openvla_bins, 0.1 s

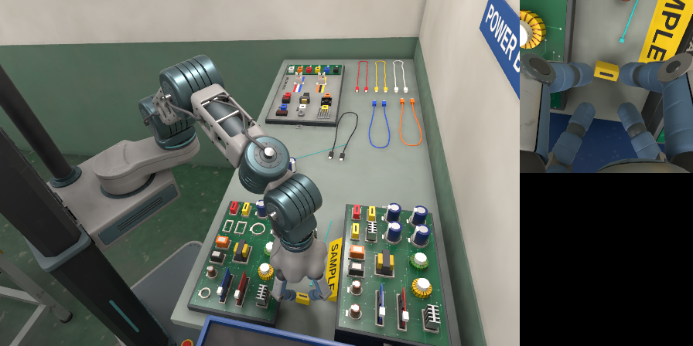R 88 234 697, 14 72 68, 66 44 -61, 42, tips 0 -31 158, 31 0 157, 0 31 158, -30 0 157. Base. Camera 1531, -12 -73 -68

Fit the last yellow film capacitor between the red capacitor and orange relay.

128 130 129 125 108 111 67 128 128 128 128 128 128 128 128 128 128 128 128 128 128 128
